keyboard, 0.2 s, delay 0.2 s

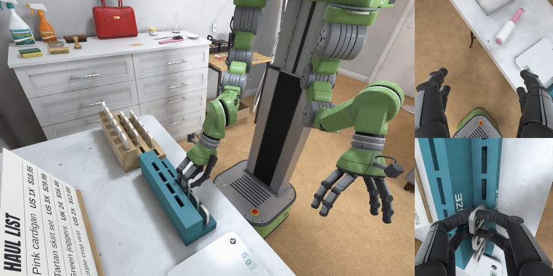R -25 540 476, -33 92 -22, 74 40 54, 3, tips 18 -25 148, 18 -6 134, -18 -7 133, -18 -27 147. L 359 424 309, -8 88 -47, -100 -8 3, 126, tips 18 74 147, 18 -74 147, -18 -74 147, -18 74 147. Base. Camera 611, 3 60 80, 100 -6 0

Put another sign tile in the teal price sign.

R> f2 x3
